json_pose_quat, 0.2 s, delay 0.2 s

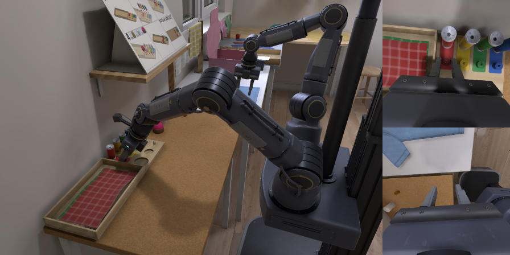R 344 -323 892, 9 0 -100, -99 -9 -9, 46. L 661 212 795, 52 5 -85, 9 -100 -1, 25. Base. Camera 104 907 1405, 33 -80 -50, -93 -37 -1
{"right": {"position": [0.344, -0.323, 0.892], "rotation": [0.032, -0.737, 0.674, -0.032], "gripper": 0.046}, "left": {"position": [0.661, 0.212, 0.795], "rotation": [0.015, -0.962, -0.042, -0.270], "gripper": 0.025}, "base": [0.000, 0.000, 0.000]}

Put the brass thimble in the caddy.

{"left": {"position": [0.638, 0.197, 0.822], "rotation": [0.014, -0.962, -0.039, -0.270]}}
